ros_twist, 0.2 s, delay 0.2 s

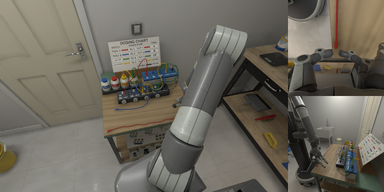R 351 -395 819, -5 -14 -99, 95 -30 0, 15, tips 0 -20 158, 30 124 157, 0 18 160, -30 124 158. Base. Head -28 50. Camera 8 121 1664, 57 -30 -77, -46 -89 0

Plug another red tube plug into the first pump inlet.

twist: {linear: {x: 0.008, y: 0.032, z: -0.077}, angular: {x: -0.03, y: 0.03, z: 0.02}}
gripper: {position: 0.015}
thumb: {thumb_x: 0.000, thumb_y: 0.000, thumb_z: 0.000}
index: {index_x: 0.000, index_y: 0.000, index_z: 0.000}
middle: {middle_x: 0.000, middle_y: 0.000, middle_z: 0.000}
ring: {ring_x: 0.000, ring_y: 0.000, ring_z: 0.000}
cmd_vel: {linear: {x: 0.000, y: 0.000}, angular: {z: 0.00}}
head: {pan: 0.00, tilt: 0.00}
